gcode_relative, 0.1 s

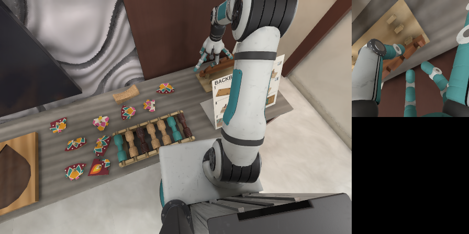R 640 -120 177, 0 -2 -100, 97 24 0, 41, tips 0 -29 147, 112 -36 130, 17 23 147, -17 23 147, -112 -37 129. Base. Camera 4 176 844, 43 -7 -90, -16 -99 0

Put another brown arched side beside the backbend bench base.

G91 G1 X9.5 Y-22.3 Z0.9 A0.4 B0.1 C0.0 S40.9
